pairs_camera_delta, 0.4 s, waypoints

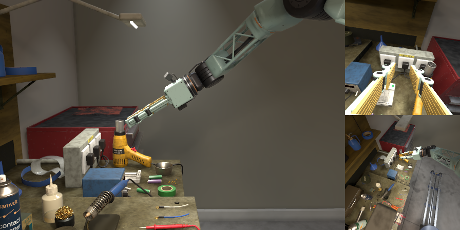R -150 19 1172, -85 52 8, -2 -17 99, 46. Camera 399, 0 -98 -18

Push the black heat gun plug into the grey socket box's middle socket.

position x=+2 y=-4 z=-1 rotation rx=-0.1 ry=-0.8 rz=-0.5
